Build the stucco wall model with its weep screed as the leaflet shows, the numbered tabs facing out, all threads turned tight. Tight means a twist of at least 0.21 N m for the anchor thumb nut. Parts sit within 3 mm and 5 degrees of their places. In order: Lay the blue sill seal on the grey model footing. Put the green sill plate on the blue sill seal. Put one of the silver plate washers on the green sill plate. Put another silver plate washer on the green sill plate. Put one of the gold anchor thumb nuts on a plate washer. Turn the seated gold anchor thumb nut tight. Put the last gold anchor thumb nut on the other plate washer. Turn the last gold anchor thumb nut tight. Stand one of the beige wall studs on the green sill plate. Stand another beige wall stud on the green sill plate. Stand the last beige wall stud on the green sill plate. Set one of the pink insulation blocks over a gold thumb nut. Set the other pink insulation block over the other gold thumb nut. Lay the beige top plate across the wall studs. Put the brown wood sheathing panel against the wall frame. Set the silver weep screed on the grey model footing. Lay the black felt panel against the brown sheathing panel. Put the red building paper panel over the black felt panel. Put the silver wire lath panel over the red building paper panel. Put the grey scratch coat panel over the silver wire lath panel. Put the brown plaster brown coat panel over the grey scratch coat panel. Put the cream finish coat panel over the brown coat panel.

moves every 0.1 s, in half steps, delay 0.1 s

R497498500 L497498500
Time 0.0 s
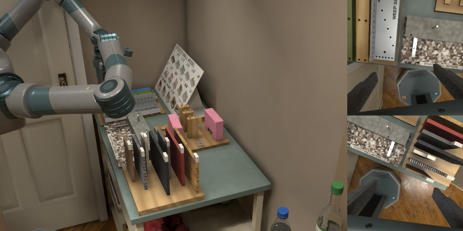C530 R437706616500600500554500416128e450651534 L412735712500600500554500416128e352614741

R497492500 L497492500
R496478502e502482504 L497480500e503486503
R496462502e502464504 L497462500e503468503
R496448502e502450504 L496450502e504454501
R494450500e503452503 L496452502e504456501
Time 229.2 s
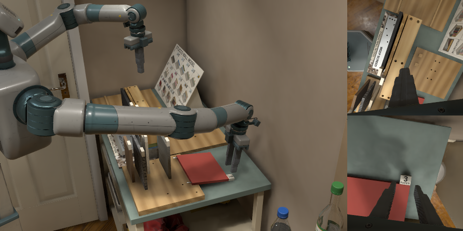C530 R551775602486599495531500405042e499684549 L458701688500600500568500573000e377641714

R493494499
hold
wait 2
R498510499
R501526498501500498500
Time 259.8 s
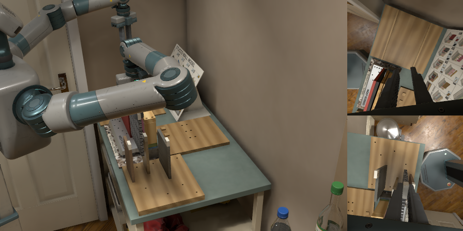C530 R462699590500600499405500469012e497634512 L436698755500600500568500573026e357645724

R457424613
R447452628
R439476634e480462653
R430494635e473472658
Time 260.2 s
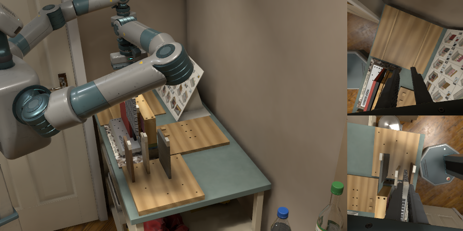C530 R455688607500600499405500469012e495623530 L436698755500600500568500573026e357645724

R424506632e467480656
R420518629e463492652
R419532623
R422546620
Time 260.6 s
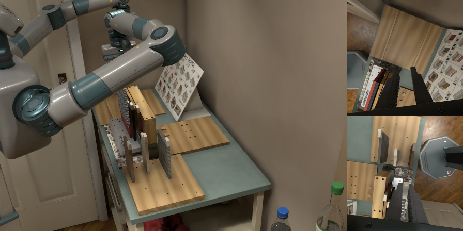C530 R444689628500600499405500469012e490619554 L436698755500600500568500573026e357645724

R430560619
R443572617
R457580618
R476584618
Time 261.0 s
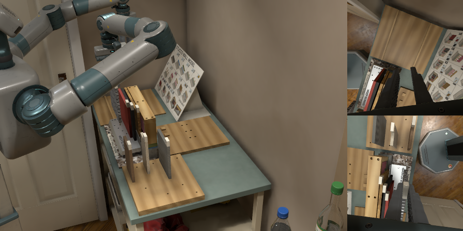C530 R434698647500600499405500469012e483622576 L436698755500600500568500573026e357645724

R491586621e460562600
R504588622e458568596
R515588615
R518590602
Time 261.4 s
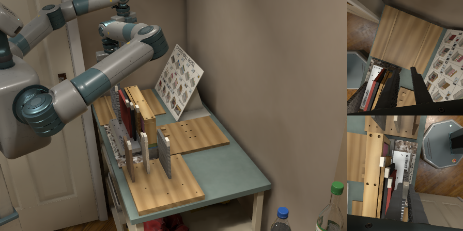C530 R432711666500600499405500469012e477631592 L436698755500600500568500573026e357645724

R518586578
R514574546
R509554521
hold
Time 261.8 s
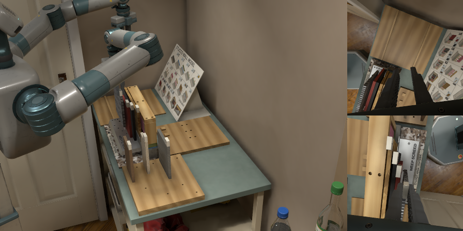C530 R434724678500600499405500469012e472641603 L436699755500600500568500573026e357645724

R503514497
hold
hold
hold
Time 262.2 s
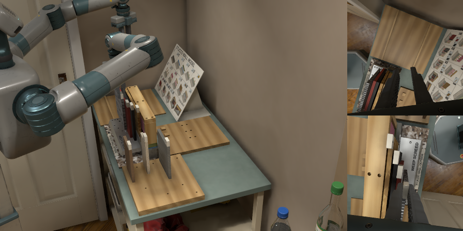C530 R434727678500600500405500469012e472643603 L436698755500600500568500573026e357645724

hold
R500496497
hold
R500494494
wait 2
